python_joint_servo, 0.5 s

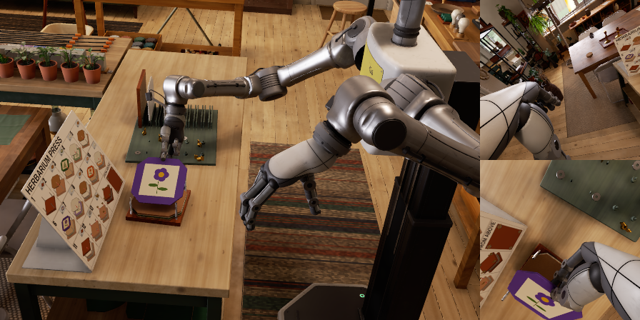R joints 41 30 -33 88 65 -85 139, 693 -96 131, 10 89 -44, -5 -44 -90, 0, tips 17 41 134, 26 57 135, 7 56 135, -11 46 61. L joints 127 130 -102 99 -87 80 -172, 403 615 513, 0 -1 -100, -97 -26 0, 104, tips 9 10 133, 25 -112 135, 6 -113 135, -11 -113 131. Torso joints 833. Base. Camera 507 1358 1107, -3 -83 -55, -100 0 6
right.servo_j([0.715, 0.516, -0.573, 1.533, 1.141, -1.481, 2.420])
right.gripper.move(0.000)
right.move_thumb(0.017, 0.041, 0.134)
right.move_index(0.026, 0.057, 0.135)
right.move_middle(0.007, 0.056, 0.135)
right.move_ring(-0.011, 0.046, 0.061)
left.servo_j([2.210, 2.275, -1.780, 1.731, -1.521, 1.400, -3.006])
left.gripper.move(0.104)
left.move_thumb(0.009, 0.010, 0.133)
left.move_index(0.025, -0.112, 0.135)
left.move_middle(0.006, -0.113, 0.135)
left.move_ring(-0.011, -0.113, 0.131)
torso.move(0.833)
base.move(0.000, 0.000, 0.000)

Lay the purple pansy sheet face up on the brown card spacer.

right.servo_j([0.712, 0.477, -0.647, 1.434, 1.055, -1.447, 2.389])
right.move_thumb(0.016, 0.059, 0.128)
right.move_index(0.024, 0.050, 0.133)
right.move_middle(0.007, 0.050, 0.132)
